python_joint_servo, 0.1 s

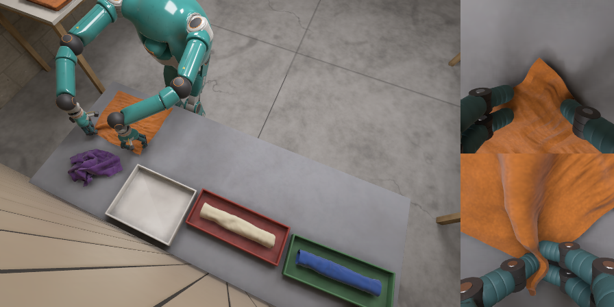R joints 106 34 -81 48 94 -81 -8, 653 -120 15, 0 0 -100, 71 71 0, 0, tips 0 -6 143, 12 7 144, -12 8 144. L joints 102 39 -73 57 -95 87 -5, 639 144 25, 0 3 -100, 71 -70 -3, 42, tips 0 30 145, 12 -29 146, -12 -29 146. Torso joints 409. Base. Camera 940 769 1116, -39 -15 -91, -42 91 2
right.servo_j([1.847, 0.599, -1.414, 0.842, 1.633, -1.420, -0.148])
right.gripper.move(0.000)
right.move_thumb(0.000, -0.006, 0.143)
right.move_index(0.012, 0.007, 0.144)
right.move_middle(-0.012, 0.008, 0.144)
left.servo_j([1.783, 0.677, -1.268, 0.988, -1.650, 1.523, -0.086])
left.gripper.move(0.042)
left.move_thumb(0.000, 0.030, 0.145)
left.move_index(0.012, -0.029, 0.146)
left.move_middle(-0.012, -0.029, 0.146)
torso.move(0.409)
base.move(0.000, 0.000, 0.000)

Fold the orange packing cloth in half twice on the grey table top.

right.servo_j([1.844, 0.596, -1.415, 0.835, 1.632, -1.419, -0.152])
right.move_thumb(0.000, 0.003, 0.138)
right.move_index(0.012, 0.001, 0.141)
right.move_middle(-0.012, 0.000, 0.141)
left.servo_j([1.777, 0.680, -1.265, 0.993, -1.647, 1.520, -0.077])
left.move_middle(-0.012, -0.028, 0.146)
